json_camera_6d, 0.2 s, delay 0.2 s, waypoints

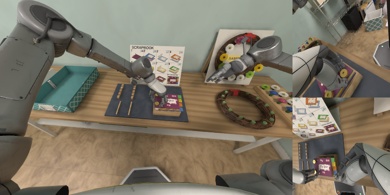R 347 -100 532, -83 55 -2, 5 12 99, 5, tips 16 35 135, 17 66 135, 7 47 80, -11 44 71. L 67 29 598, 1 67 75, -87 -36 33, 28, tips 15 -29 134, 26 -73 136, 7 -72 135, -11 -43 70. Base. Head -3 48. Camera 566, 0 -67 -75
{"right": {"position": [0.347, -0.100, 0.532], "rotation": [-0.549, -0.826, 0.126, 0.051, 0.117, 0.992], "gripper": 0.005, "thumb": [0.016, 0.035, 0.135], "index": [0.017, 0.066, 0.135], "middle": [0.007, 0.047, 0.080], "ring": [-0.011, 0.044, 0.071]}, "left": {"position": [0.067, 0.029, 0.598], "rotation": [-0.494, 0.651, -0.577, -0.869, -0.363, 0.335], "gripper": 0.028, "thumb": [0.015, -0.029, 0.134], "index": [0.026, -0.073, 0.136], "middle": [0.007, -0.072, 0.135], "ring": [-0.011, -0.043, 0.070]}, "base": [0.000, 0.000, 0.000], "head": [-0.052, 0.837]}

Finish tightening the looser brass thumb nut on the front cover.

{"right": {"position": [0.347, -0.100, 0.532], "rotation": [-0.552, -0.823, 0.131, 0.054, 0.121, 0.991], "gripper": 0.006, "thumb": [0.016, 0.035, 0.135], "index": [0.017, 0.067, 0.135], "middle": [0.007, 0.047, 0.079], "ring": [-0.011, 0.044, 0.071]}, "left": {"position": [0.067, 0.023, 0.591], "rotation": [-0.488, 0.653, -0.579, -0.873, -0.361, 0.329], "gripper": 0.036, "thumb": [0.014, -0.023, 0.134], "index": [0.025, -0.078, 0.136], "middle": [0.007, -0.078, 0.135], "ring": [-0.011, -0.043, 0.071]}, "base": [0.000, 0.000, 0.000], "head": [-0.048, 0.835]}
